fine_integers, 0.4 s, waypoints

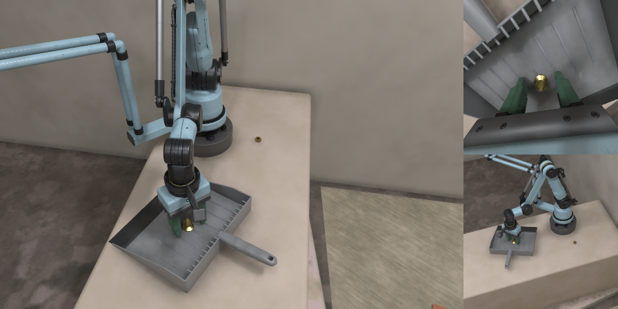R 242 -196 20, 0 0 -100, 0 -100 0, 50. Camera 686 -396 670, -60 43 -68, 58 82 0
24213,-19578,2032,-31416,20,-6,4975

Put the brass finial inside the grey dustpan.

24135,-19525,3978,-31416,-2,-9,5975
